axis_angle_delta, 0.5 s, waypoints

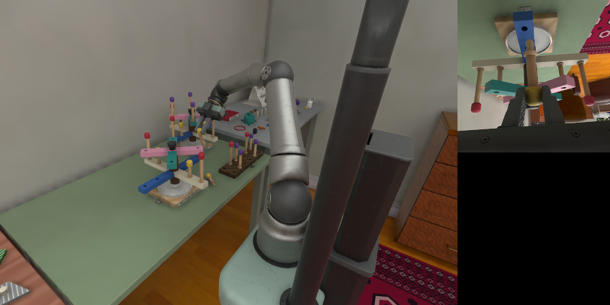R 513 -207 227, 0 75 -66, -100 -1 -1, 21. Base. Camera -98 526 618, 48 -75 -46, -83 -55 4

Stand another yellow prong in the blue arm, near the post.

position: 1.0 6.3 -3.4; rotation: 1.00 0.04 -0.03 15.9; gripper: 0.0
base: 0.0 0.0 0.0
